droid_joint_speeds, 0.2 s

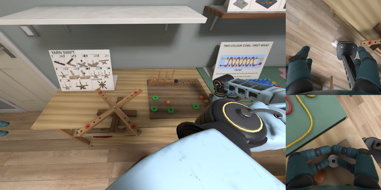R joints 89 126 -116 100 -110 79 46, 87 -648 26, -33 -14 -93, -39 92 0, 0, tips 19 -12 107, 19 4 110, -19 17 109, -19 -17 109. L joints 113 62 -97 98 -77 102 -54, 467 312 283, 0 0 -100, 0 -100 0, 112, tips 19 66 131, 19 -66 131, -19 -66 131, -19 66 131. Torso joints 690. Base. Head -37 51. Camera 113 -47 585, 51 -38 -77, -60 -80 0

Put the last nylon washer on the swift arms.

[-0.18, 0.21, 0.48, 0.45, 0.00, 0.29, -0.18, 1.00, 0.000, 0.000, 0.000, 0.000, 0.000, 0.000, 0.000, 0.000, 0.000, 0.000, 0.000, 0.000, 0.00, 0.00, 0.00, 0.00, 0.00, 0.00, 0.00, 0.00, 0.000, 0.000, 0.000, 0.000, 0.000, 0.000, 0.000, 0.000, 0.000, 0.000, 0.000, 0.000, 0.000, 0.000, 0.000, 0.00, 0.00, 0.00]
